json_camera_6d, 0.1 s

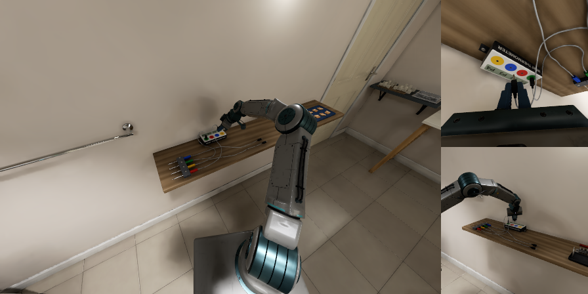R -6 -117 942, -53 37 76, -35 72 -60, 11. Base. Camera 686, 0 -71 -70
{"arm": {"position": [-0.006, -0.117, 0.942], "rotation": [0.774, 0.583, 0.247, -0.352, 0.721, -0.596], "gripper": 0.011}, "base": [0.000, 0.000, 0.000]}

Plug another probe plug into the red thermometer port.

{"arm": {"position": [-0.040, -0.105, 0.952], "rotation": [0.625, 0.722, 0.298, -0.444, 0.642, -0.625], "gripper": 0.000}, "base": [0.000, 0.000, 0.000]}
